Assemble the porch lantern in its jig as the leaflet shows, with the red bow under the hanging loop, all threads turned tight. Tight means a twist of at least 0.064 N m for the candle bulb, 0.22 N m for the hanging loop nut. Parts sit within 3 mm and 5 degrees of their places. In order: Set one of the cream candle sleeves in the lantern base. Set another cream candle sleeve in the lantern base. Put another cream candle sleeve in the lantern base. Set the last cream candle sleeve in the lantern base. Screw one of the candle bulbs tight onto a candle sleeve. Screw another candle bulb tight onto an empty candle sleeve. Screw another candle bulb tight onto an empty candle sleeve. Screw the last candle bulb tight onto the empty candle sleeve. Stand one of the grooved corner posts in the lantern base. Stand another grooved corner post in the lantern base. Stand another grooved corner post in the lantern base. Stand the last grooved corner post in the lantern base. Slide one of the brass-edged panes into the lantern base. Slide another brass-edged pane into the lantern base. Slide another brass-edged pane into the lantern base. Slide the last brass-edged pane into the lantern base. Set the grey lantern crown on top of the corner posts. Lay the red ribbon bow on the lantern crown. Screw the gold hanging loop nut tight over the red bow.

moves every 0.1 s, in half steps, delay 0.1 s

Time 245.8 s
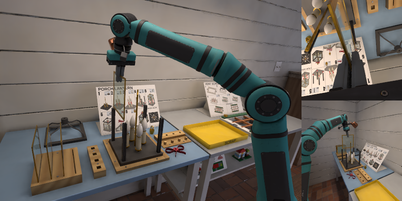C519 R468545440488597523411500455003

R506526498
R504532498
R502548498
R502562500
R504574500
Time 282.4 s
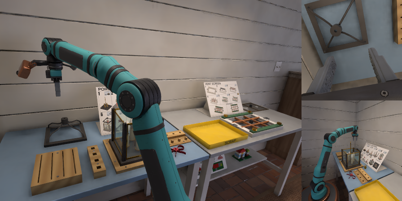C519 R386576466500600500545500411056

R500618550
R499614548
R499608542
R500588528
R501564514
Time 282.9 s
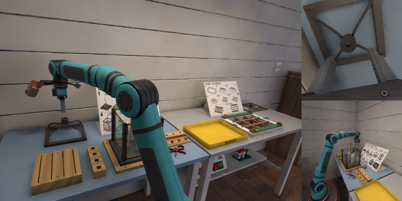C519 R385602477500600500545500411056

R502534504
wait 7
R502496498
hold
hold
R500520500
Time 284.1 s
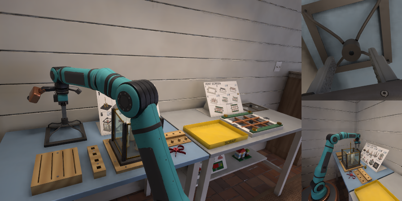C519 R385609478500600500545500411056

R498542500
R498556500
R500550500
R502528500
hold
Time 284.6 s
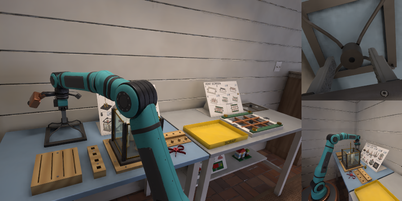C519 R384617478500600500545500411056

R502500500
R502498498500500500460
R502498498500500500460
R502498500500500500460
R502496500500500502490
